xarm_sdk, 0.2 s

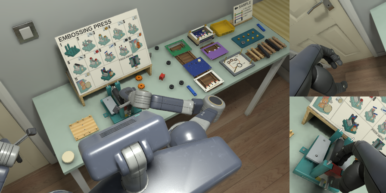R 477 -189 117, 10 0 -99, 99 -1 10, 34, tips 15 23 124, 23 72 125, 6 71 125, -10 41 63, -22 39 58. L 432 310 201, 0 0 -100, -94 -35 0, 37, tips 15 -20 124, 24 -72 125, 6 -73 125, -10 -40 66, -21 -39 59. Base. Camera -157 84 1124, 51 -30 -81, -51 -86 0
right.set_servo_cartesian([477.2, -188.7, 117.1, 174.2, 0.1, 89.2])
right.set_gripper_position(299)
right.move_thumb(15.2, 22.9, 124.2)
right.move_index(23.4, 72.3, 125.4)
right.move_middle(6.3, 71.0, 124.9)
right.move_ring(-9.9, 41.1, 63.0)
right.move_little(-21.7, 39.4, 57.6)
left.set_servo_cartesian([432.2, 309.9, 201.4, 179.8, -0.1, -69.7])
left.set_gripper_position(331)
left.move_thumb(15.3, -20.4, 124.5)
left.move_index(24.2, -72.3, 125.2)
left.move_middle(6.1, -73.1, 125.0)
left.move_ring(-9.6, -40.1, 65.6)
left.move_little(-21.2, -38.7, 59.3)
base.move(0.0, 0.0, 0.0)

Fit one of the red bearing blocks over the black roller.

right.set_servo_cartesian([477.0, -188.2, 124.1, 174.1, 0.1, 89.2])
right.set_gripper_position(292)
right.move_thumb(15.3, 22.7, 124.3)
right.move_index(23.4, 70.5, 125.3)
right.move_middle(6.3, 71.5, 125.0)
right.move_ring(-9.9, 41.1, 65.0)
right.move_little(-21.7, 39.3, 59.4)
left.set_servo_cartesian([432.3, 309.9, 201.3, 179.8, -0.1, -69.7])
left.set_gripper_position(329)
left.move_thumb(15.4, -20.2, 124.5)
left.move_index(24.1, -72.0, 125.1)
left.move_middle(6.0, -73.2, 125.0)
left.move_ring(-9.7, -40.0, 65.3)
left.move_little(-20.9, -38.7, 59.4)
base.move(0.0, -0.2, 0.0)
